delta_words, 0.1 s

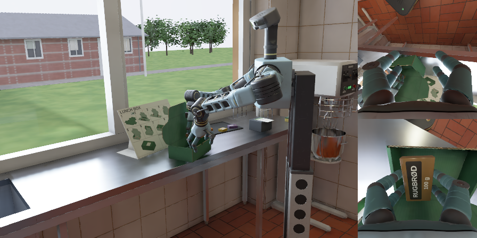R 77 513 1755, 6 100 0, -47 3 -88, 53, tips 19 -33 131, 19 35 131, -19 36 131, -19 -33 131. L 87 462 1401, 2 88 47, -85 27 -46, 70, tips 19 43 131, 19 -43 131, -19 -43 131, -19 43 131. Base. Camera 1553, -1 24 97, 100 4 0

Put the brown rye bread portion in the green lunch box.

R left 13 down 57 near 19 cw 3 tipleft 1 close 14t500511498i500482497m500482497r500517496 L right 0 tipaway 0 open 1t500500500i500500500m500500500r500500500 B500500500
